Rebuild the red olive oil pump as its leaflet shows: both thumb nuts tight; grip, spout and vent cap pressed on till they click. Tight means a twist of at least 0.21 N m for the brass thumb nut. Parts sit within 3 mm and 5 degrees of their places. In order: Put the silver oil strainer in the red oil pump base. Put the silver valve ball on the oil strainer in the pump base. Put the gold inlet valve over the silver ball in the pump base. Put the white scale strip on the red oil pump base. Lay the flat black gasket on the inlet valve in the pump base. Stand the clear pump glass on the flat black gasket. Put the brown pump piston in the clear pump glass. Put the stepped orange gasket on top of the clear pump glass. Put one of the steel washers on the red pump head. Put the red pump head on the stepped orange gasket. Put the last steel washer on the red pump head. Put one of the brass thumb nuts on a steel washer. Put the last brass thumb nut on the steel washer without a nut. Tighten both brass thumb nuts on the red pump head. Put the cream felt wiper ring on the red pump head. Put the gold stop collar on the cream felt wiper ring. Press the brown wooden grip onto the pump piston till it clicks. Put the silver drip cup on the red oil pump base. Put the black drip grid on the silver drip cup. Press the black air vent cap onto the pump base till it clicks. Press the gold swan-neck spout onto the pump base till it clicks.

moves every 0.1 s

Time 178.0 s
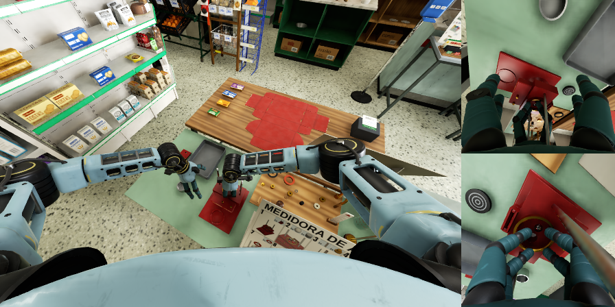C557 R499671311491600499508500400018t519483631i519517631m481516631r481484631e570581296 L465659315526597499503500600112t519566631i519434631m481434631r481566631e395574275

hold
R501492503
R502485509m500501500
R504484521
R507489532
R511494540500497499500
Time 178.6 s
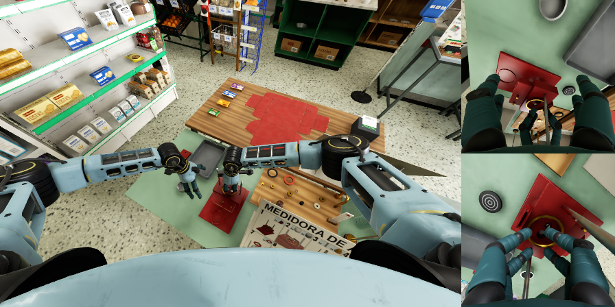C557 R499666316491600499508500400018t519483631i519517631m481517631r481484631e570578297 L465659315526597499503500600112t519566631i519434631m481434631r481566631e395574275

R517497540500494498500
R528500533501489497500
R539505523501484496500
R548510511502481496500
R551514503502479495500 L501499498
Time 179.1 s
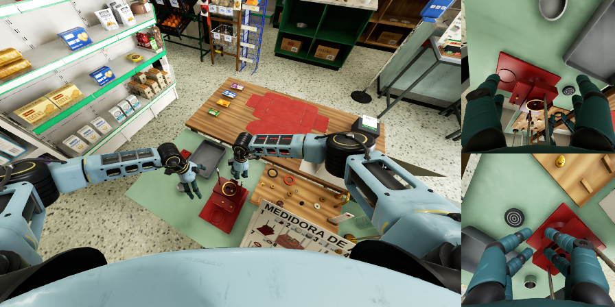C557 R513667331496600499527500404018t519483631i519517631m481517631r481484631e574576297 L466659315526597499504500600112t519566631i519434631m481434631r481566631e395574274

R551518497503479495500
R549522495503479495500
R547524495503480495500
R546526495503480495500
R545525497503480495500
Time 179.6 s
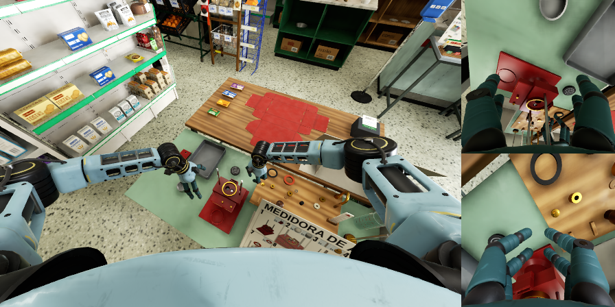C557 R534677331503600503556501417018t519483631i519517631m481517631r481484631e584577294 L465659315526597499503500600112t519566631i519434631m481434631r481566631e395574275

R542524498503481496500
R534519499503485497500
R526514499502489497500
R515508500501494498500
R507503500501497499500
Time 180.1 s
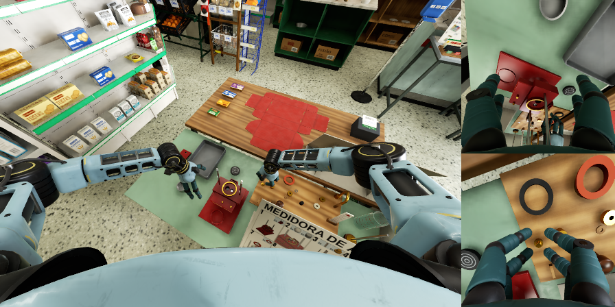C557 R549686331507599507573500431018t519483631i519517631m481517631r481484631e588579291 L465659315526597499503500600112t519566631i519434631m481434631r481566631e395574275

hold
R500499499
hold
hold
hold
R498506498t500496500i500504500m500504500r500495500
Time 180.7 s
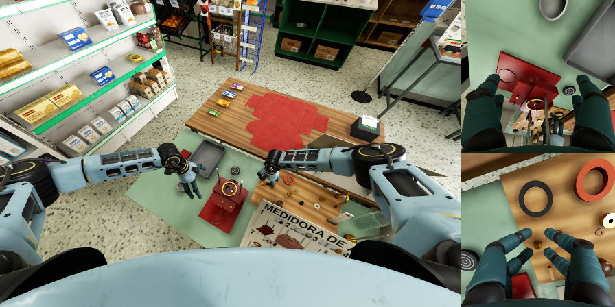C557 R549686331507599508573500432018t519483631i519517631m481517631r481484631e589579291 L465659315526597499503500600112t519566631i519434631m481434631r481566631e395574275

R497513498
R497516498
R498515498
R499509499
hold
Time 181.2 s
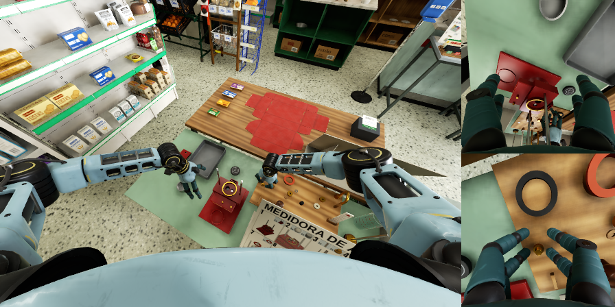C557 R548692330507599508573500432026t519479631i519521631m481521631r481479631e585583290 L465659315526597499503500600112t519566631i519434631m481434631r481566631e395574275

hold
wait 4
Rt500506500i500496500m500496500r500505500
hold
Rt500506500m500496500
Rt500506499i500496500m500496500r500505500
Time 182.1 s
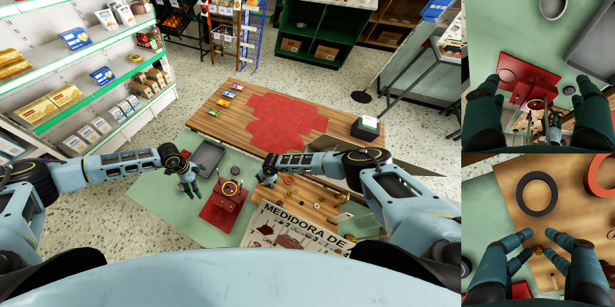C557 R548692331507599508573500432017t519485631i519518631m481517631r481483631e585583290 L465659315526597499503500600112t519566631i519434631m481434631r481566631e395574275

Rt500506500i500496500m500496500r500505500
Rt500505500i500496500m500496500
Rt500504500i500496500m500496500r500505500
Rt500505500i500496500m500496500r500505500
Rt500505500i500496500m500501500r500500501
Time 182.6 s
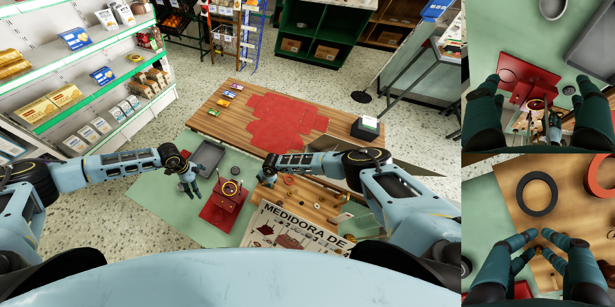C557 R548692331507599508573500432002t519493631i519512631m481513631r481488632e585583290 L465659315526597499503500600112t519566631i519434631m481434631r481566631e395574275

Ri500496501m500501500r500499500
Ri500496501
Ri500496500r500500499
Ri500494500
Rt500504498i500494497m500494498r500507498
Rt500507497i500490495m500489496r500512496
